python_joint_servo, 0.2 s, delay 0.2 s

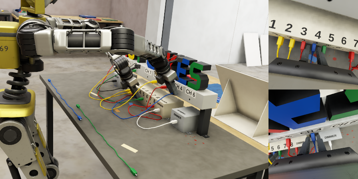R joints 97 22 -113 71 -101 48 -133, 649 -107 152, 53 11 -84, 20 -98 0, 24. L joints 89 27 -118 90 -126 58 -86, 555 144 46, 49 10 -86, 21 -98 0, 24. Torso joints 444. Base. Camera 84 -1263 557, 29 90 -31, 96 -28 8
right.servo_j([1.700, 0.382, -1.976, 1.246, -1.766, 0.833, -2.322])
right.gripper.move(0.024)
left.servo_j([1.558, 0.465, -2.067, 1.573, -2.194, 1.019, -1.506])
left.gripper.move(0.024)
torso.move(0.444)
base.move(0.000, 0.000, 0.000)

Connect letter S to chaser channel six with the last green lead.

right.servo_j([1.742, 0.424, -1.983, 1.344, -1.795, 0.863, -2.247])
left.servo_j([1.587, 0.481, -2.059, 1.642, -2.191, 1.070, -1.465])
